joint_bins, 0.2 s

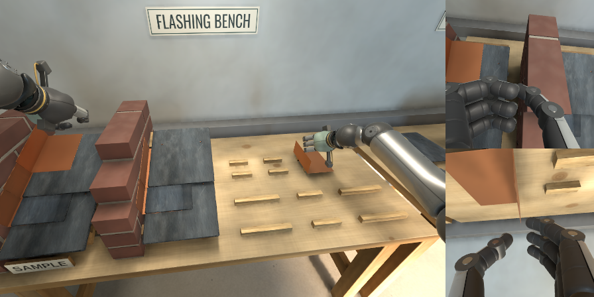R joints 56 52 -40 62 -44 -23 -18, 796 -517 160, 76 -5 -65, 7 100 0, 19, tips 0 -19 145, 23 17 146, 0 17 147, -23 17 147. L joints 134 49 -118 104 -58 -8 -129, 697 267 405, 74 -5 -67, -6 -100 2, 0, tips 0 0 145, 23 -11 108, 0 -11 108, -23 -11 108. Torso joints 703. Base. Head -10 35. Camera 142 -16 666, 80 -14 -58, -18 -98 0

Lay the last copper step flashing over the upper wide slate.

128 128 128 128 128 128 128 38 128 128 128 128 128 128 128 128 128 128 128 128 128 128 128 127 128 128 127 1 128 128 128 128 128 128 128 128 128 128 128 128 128 128 128 128 128 128
